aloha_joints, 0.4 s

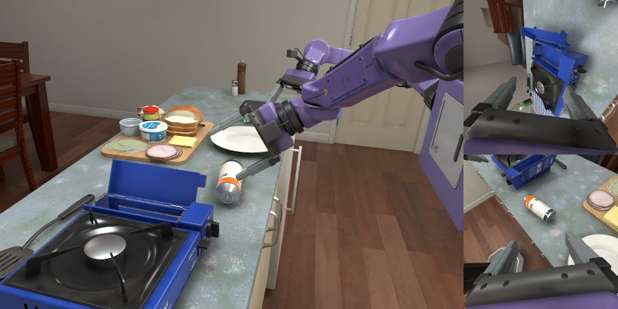R joints 133 88 57 113 100 72 -59, 496 -300 209, 38 59 -72, 86 -52 3, 94. L joints 142 27 45 120 42 74 -15, 571 135 224, 81 17 -56, -58 13 -80, 94. Torso joints 782. Camera 432 824 522, 17 -90 -39, -98 -21 5
[2.480, 0.463, 0.790, 2.092, 0.736, 1.286, -0.264, 1.00, 2.315, 1.539, 0.993, 1.978, 1.745, 1.257, -1.034, 1.00, 0.782]

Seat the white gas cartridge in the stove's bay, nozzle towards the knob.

[2.094, 0.543, 1.133, 1.737, 1.378, 0.978, -0.545, 1.00, 2.315, 1.538, 0.992, 1.976, 1.746, 1.257, -1.035, 1.00, 0.782]
